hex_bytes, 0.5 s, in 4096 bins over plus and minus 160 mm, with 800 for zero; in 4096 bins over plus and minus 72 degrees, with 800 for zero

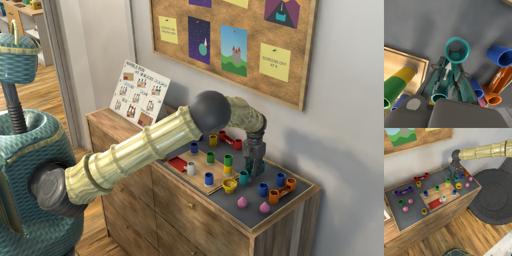R 227 968 1328, 0 100 0, 68 0 -73, 22. Base. Camera 1026, -1 49 87, 100 3 0

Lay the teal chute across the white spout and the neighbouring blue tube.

55C64B3F57FF7FD468FF3800800800
